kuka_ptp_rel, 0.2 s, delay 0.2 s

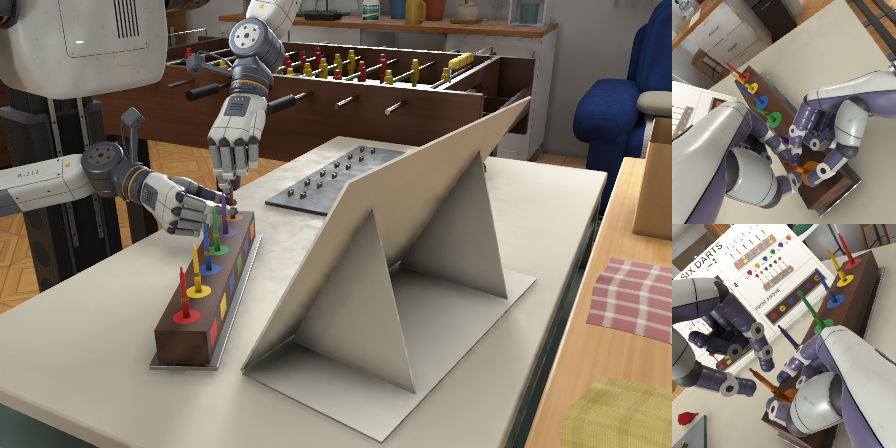R joints -13 21 -47 124 -56 -45 143, 416 -7 73, 62 74 -27, 77 -64 0, 8, tips 16 31 124, 15 63 125, 6 43 74, -10 40 65, -21 39 59. L joints 122 14 -145 122 20 -14 98, 420 -1 110, 0 0 -100, -42 91 0, 4, tips 15 -33 124, 16 -61 126, 7 -43 74, -10 -40 66, -22 -39 60. Torso joints 657. Base. Camera 1149 -628 448, -58 71 -40, 77 63 0

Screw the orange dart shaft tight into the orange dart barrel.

R: GRIP(4.8)
R: SET_thumb({thumb_x -1.0, thumb_y 2.9, thumb_z 0.0})
R: SET_index({index_x 0.1, index_y -5.6, index_z -0.1})
L: GRIP(4.4)
